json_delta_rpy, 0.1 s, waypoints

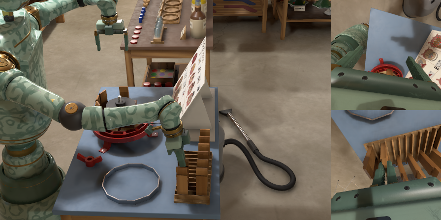R 661 -400 920, 20 -4 -98, 16 99 0, 8. L 407 243 1056, 0 0 -100, 99 -11 0, 110. Base. Camera 602 -1648 1915, 1 85 -53, 100 -4 -4

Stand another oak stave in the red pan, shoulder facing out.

{"right": {"position": {"x": 0.0, "y": 0.0, "z": 15.0}, "rotation": {"roll": 0.0, "pitch": -0.1, "yaw": 0.0}, "grip": 0.00}, "left": {"position": {"x": -0.4, "y": 0.8, "z": 0.8}, "rotation": {"roll": -0.4, "pitch": -0.4, "yaw": -0.5}}, "base": {"forward": 0.2, "left": -0.2, "turn_left": 0.0}}
